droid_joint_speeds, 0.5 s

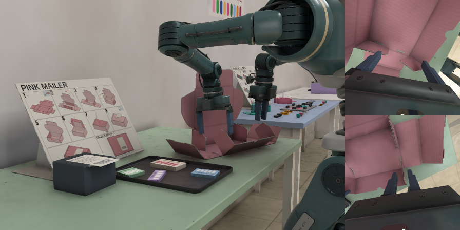R joints 86 39 -104 119 75 -77 83, 381 -122 112, 7 0 -100, -1 -100 0, 28. L joints 86 31 -107 101 89 -72 -10, 409 101 82, -10 -3 -99, -98 -18 10, 109. Torso joints 415. Base. Camera -504 1108 326, 74 -66 -14, -66 -75 -1

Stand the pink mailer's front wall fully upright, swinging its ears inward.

[-0.17, -0.05, -0.08, -0.11, -0.19, 0.11, 0.01, 0.78, 0.00, 0.00, 0.00, 0.00, 0.00, 0.00, 0.00, 0.00, 0.000, 0.000, 0.000, 0.000]
